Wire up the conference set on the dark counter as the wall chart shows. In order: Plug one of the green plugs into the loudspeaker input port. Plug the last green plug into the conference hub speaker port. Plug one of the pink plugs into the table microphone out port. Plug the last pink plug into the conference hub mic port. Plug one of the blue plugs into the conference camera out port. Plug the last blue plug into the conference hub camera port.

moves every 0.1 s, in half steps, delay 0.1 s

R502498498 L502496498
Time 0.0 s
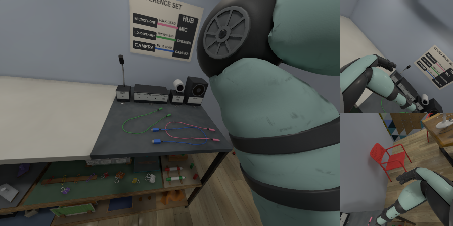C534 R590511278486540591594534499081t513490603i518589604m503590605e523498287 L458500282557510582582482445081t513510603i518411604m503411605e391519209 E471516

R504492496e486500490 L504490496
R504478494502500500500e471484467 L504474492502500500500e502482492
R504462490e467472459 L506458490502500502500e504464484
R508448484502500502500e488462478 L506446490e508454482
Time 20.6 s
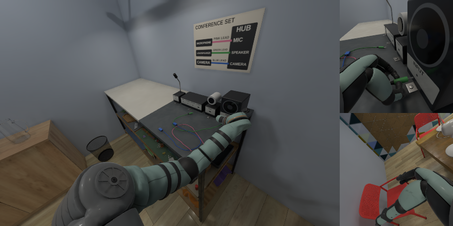C534 R580513161588529539526539412081t513490603i518589604m503590605e565496230 L565618381544577546572500430002t514473590i516455592m505462552e502607308 E549527

hold
hold
hold
hold
hold
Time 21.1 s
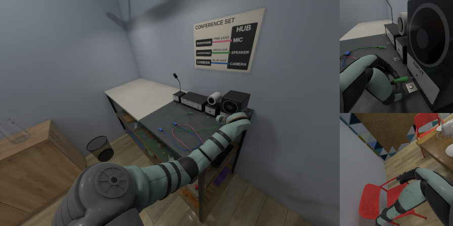C534 R580513161588529539526539412081t513490603i518589604m503590605e565496230 L565618381544577546572500430002t514473590i516455592m505462552e502607308 E549527

hold
hold
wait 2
L502494500
L504494502
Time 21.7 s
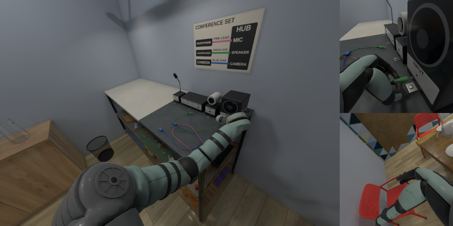C534 R580513161588529539526539412081t513490603i518589604m503590605e565496230 L566618381544577546572500430002t514473590i516455592m505462552e502607308 E549527

L504494506
L506494506
L506496506
L506496504
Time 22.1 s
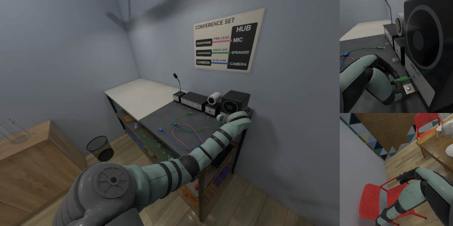C534 R580513161588529539526539412081t513490603i518589604m503590605e565496229 L567618382544577546572500430002t514473590i516455592m505462552e504605309 E549527

hold
L500496500
Lt502494498m500500501
Lt502494497i502508495
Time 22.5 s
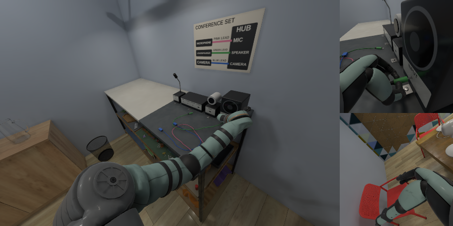C534 R580513161588529539526539412081t513490603i518589604m503590605e565496230 L568618383544577546572500430002t514473590i516455592m505462552e504605309 E549527

Lt502491496i502511493
L504498500500496500500t503487494i503514490
L508498502500492500500t503485492i503516488
L510498503500492500500t503483490i503517486
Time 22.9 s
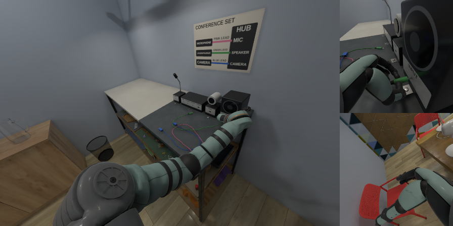C534 R580513161588529539526539412081t513490603i518589604m503590605e566496230 L568618383543577547573500432002t514473590i516455592m505462553e506603309 E549527

L510498505500492500500t504482490i505518486
L510498505500494500500
L510498507500496500500
L512498509500496500500
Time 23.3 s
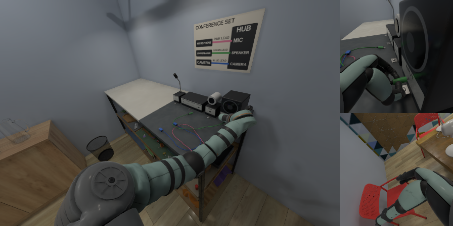C534 R580513161588529539526539412081t513490603i518589604m503590605e566497230 L570618384541577549577500436001t513473590i516455592m505462553e509601310 E549527

L513498511
L513498511
L512496509
L508496504
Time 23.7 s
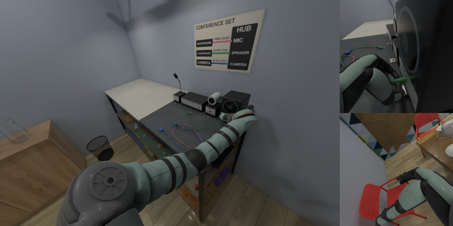C534 R581513161588529539526539412081t513490603i518589604m503590605e566497230 L571618386540577549578500437001t513472589i515455593m505462553e510598311 E549527

hold
hold
hold
L504496500
L498496496
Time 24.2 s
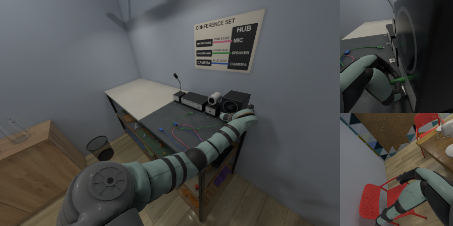C534 R581513161588529539526539412081t513490603i518589604m503590605e566497230 L572618386540577549578500437001t512472590i515455593m505462553e511598311 E549527

L496498494
L494496494
L496496494t503483490
hold
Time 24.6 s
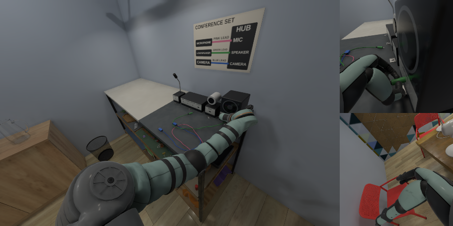C534 R580513161588529539526539412081t513490603i518589604m503590605e565496229 L570618385540577549577500437001t514473590i516455593m505462553e509600309 E549527

hold
hold
Re522508497 L498496498
hold
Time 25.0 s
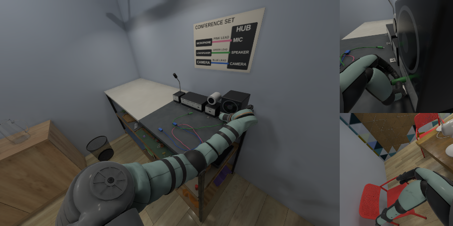C534 R580513161588529539526539412081t513490603i518589604m503590605e567496228 L570618385540577549577500437001t514473590i516455593m505462553e509599309 E549527

hold
hold
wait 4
Lt501487493i503514490
Lt500496498i501504497
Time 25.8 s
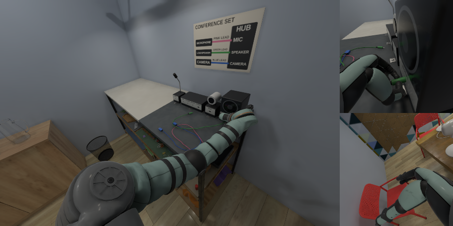C534 R580513161588529539526539412081t513490603i518589604m503590605e567496228 L570618385540577549577500437001t514473590i516455593m505462553e509599310 E549527

Lt500501500i500499500
Lt500502500
Lt500502500i499498500
Lt500503500i499498500
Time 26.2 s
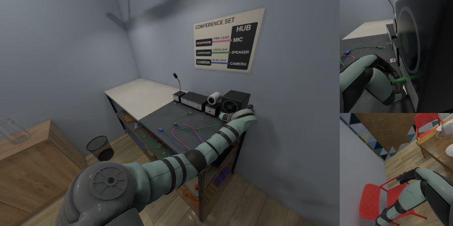C534 R580513161588529539526539412081t513490603i518589604m503590605e568496228 L570618385540577549578500437004t514475590i515453593m505462553e509599310 E549527

Lt500506500i499492499m500501502
Lt500507500i499487498m500501505
Lt500504500i499491499m500501506
Lt500499500m500500505
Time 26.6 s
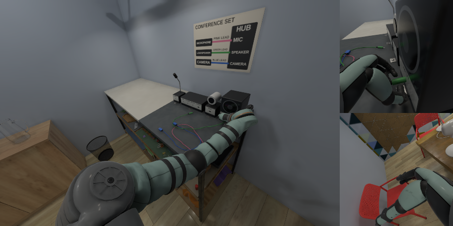C534 R580513161588529539526539412081t513490603i518589604m503590605e568496228 L570618385540577549578500437016t514481590i514442591m505464557e509599310 E549527

L496492496m500500504
L487478487500504498500m500500503
L473464476502508498500
L456452469506514494500
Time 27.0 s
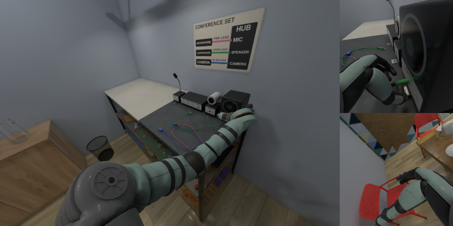C534 R580513161588529539526539412081t513490603i518589604m503590605e567496228 L567614382542577548575500434014t514479590i514442592m505464562e506603308 E549527

L444448465511522491500m500500501
L440456469513526489500e426554492
L443464473513528489500e424544500
L453472477511526489500e432534500
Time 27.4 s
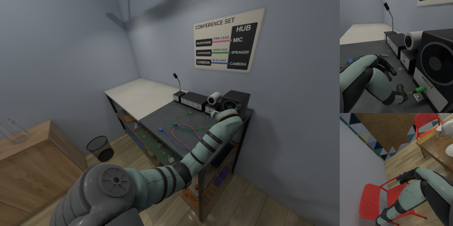C534 R580513161588529539526539412081t513490603i518589604m503590605e568496228 L555604376558568545562500421013t514479590i514442592m505464562e491616306 E549527

L465480484509520490500e446522501
L482488491
L494494496500504498500
L498498498500502500500
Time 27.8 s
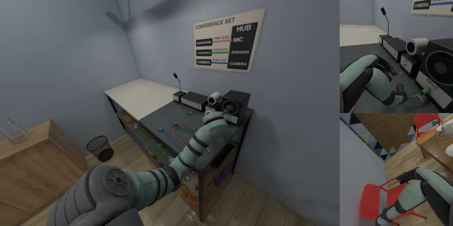C534 R580513161588529539526539412081t513490603i518589604m503590605e568496228 L551601374565564541554500416013t514479590i514442592m505464562e484619306 E549527

hold
L500496498 B500501500
B500507500
B500518500
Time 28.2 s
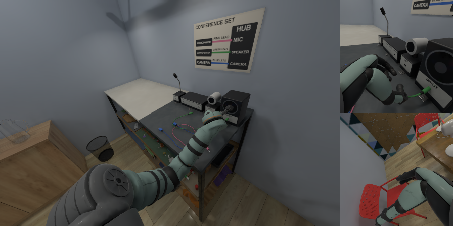C534 R580513161587529539526539412081t513490603i518589604m503590605e567496229 L551601375565564542554500416013t514479590i514442592m505464562e483619307 E549527

B500530500
B501540500
B501549500
B500556500
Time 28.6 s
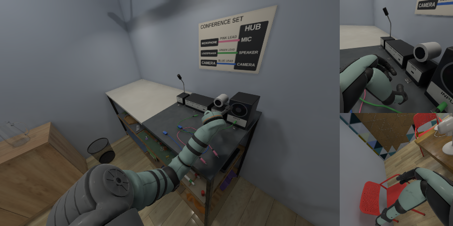C534 R580513161588529539526539412081t513490603i518589604m503590605e567497229 L551602375565564541554500416013t514479590i514442592m505464562e483619307 E549527

B500560501
B501562501
B501562500
B500560500
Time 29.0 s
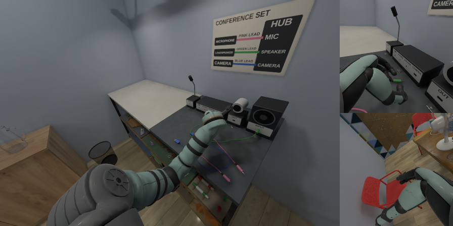C534 R580513161588529539526539412081t513490603i518589604m503590605e568496228 L551601374565564541554500416013t514479590i514442592m505464562e484619306 E549527

B500555501
B501548501
B501539500
B500529500
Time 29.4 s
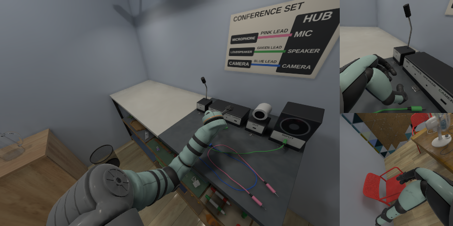C535 R581512161588529539526539412081t513490603i518589604m503590605e569496227 L552602374565564541554500416013t514479590i514442592m505464562e485619305 E549527

B500517500
hold
hold
hold
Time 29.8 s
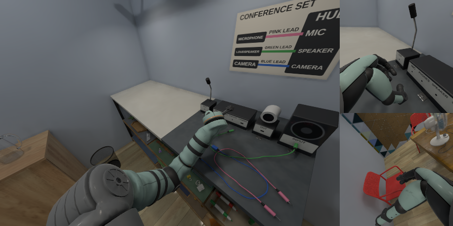C534 R581513160588529539526539412081t513490603i518589604m503590605e568496228 L551601374565564541554500416013t514479590i514442592m505464562e484619306 E549527

hold
hold
hold
hold
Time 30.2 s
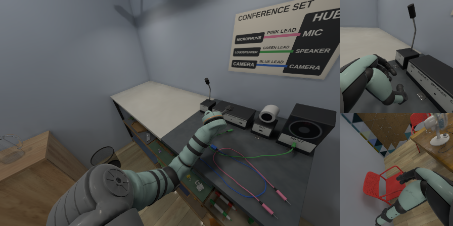C534 R580512161588529539526539412081t513490603i518589604m503590605e568496228 L551602374565564541554500416013t514479590i514442592m505464562e484619306 E549527

hold
hold
hold
L506508492500512498500
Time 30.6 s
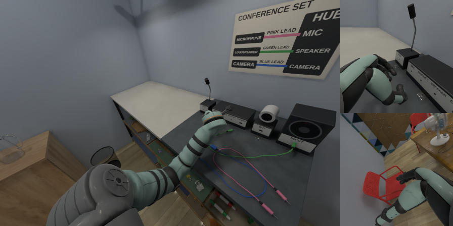C534 R580513161588529539526539412081t513490603i518589604m503590605e568496228 L551601374565564541554500416013t514479590i514442592m505464562e484619306 E549527

L517522485502526496500
L527536479502534496500
L535546476502536496500
L535548484502528494500e459502512
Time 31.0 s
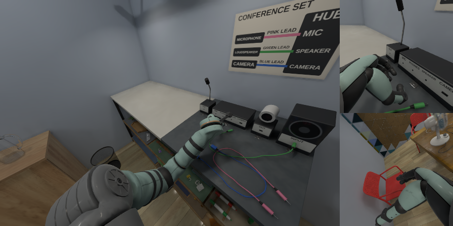C534 R580513161588529539526539412081t513490603i518589604m503590605e568496228 L557609370574562526533500406013t514479590i514442592m505464562e475621307 E549527

L531546492500520496500e473498511
L524536497500512498500e490496505
L516524501e500496504
L508512498
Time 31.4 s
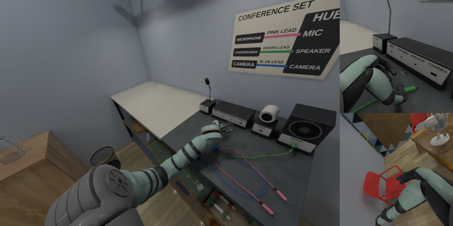C534 R580513161588529539526539412081t513490603i518589604m503590605e568496228 L563618369577560520524500403013t514479590i514442592m505464562e472620309 E549527

L502502498
hold
hold
L512504501500502504500
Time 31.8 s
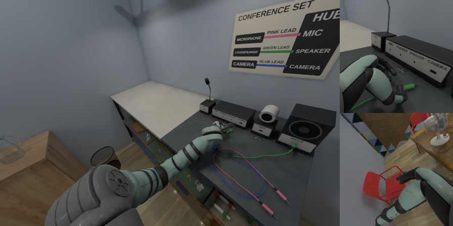C534 R580513161588529539526539412081t513490603i518589604m503590605e568496228 L564619369577560519524500403013t514479590i514442592m505464562e472620309 E549527

L524514505498502508500
L526520505498500508500
L522522503498500506500
L512518501500500504500
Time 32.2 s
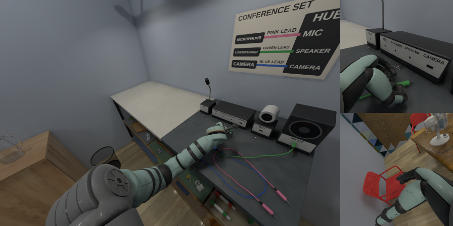C534 R580513161588529539526539412081t513490603i518589604m503590605e568496228 L569624370574565518523500403013t514479590i514442592m505464562e477619309 E549527

L504514500500500502500
L502506500
L500500498
hold
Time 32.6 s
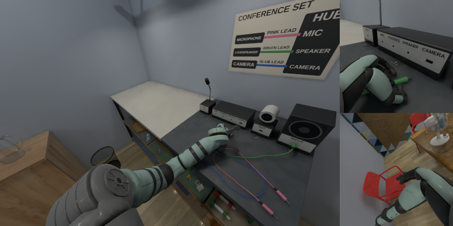C534 R580513161588529539526539412081t513490603i518589604m503590605e568496228 L570626370574565518523500403013t514479590i514442592m505464562e478619309 E549527

L500498498i500501500
Lt500498501i500503500
Lt501496500i501505500
Li501505500
Lt500497500i501505500
